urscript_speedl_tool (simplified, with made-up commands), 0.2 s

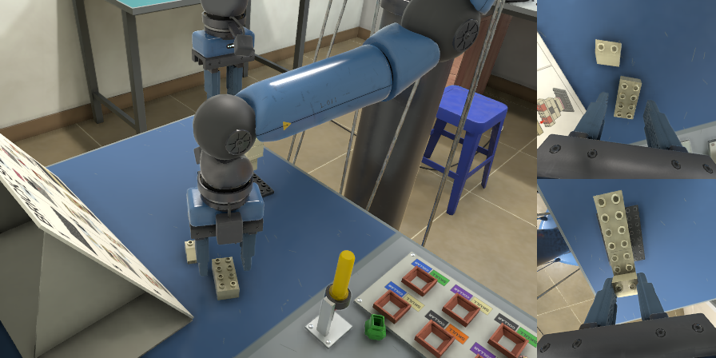R -56 380 745, 0 100 0, -82 0 -57, 31. L -31 494 462, 0 100 0, 97 0 22, 52. Base. Camera 539, 4 59 80, 100 -7 0

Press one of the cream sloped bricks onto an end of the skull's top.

right: speedl(in_tool([-0.003, 0.001, 0.003, 0.00, 0.00, 0.00]), a=5)
right: rq_move(254)
left: speedl(in_tool([0.000, 0.000, 0.000, 0.00, 0.00, 0.00]), a=5)
left: rq_move(115)
set_base([0.000, 0.000, 0.00])
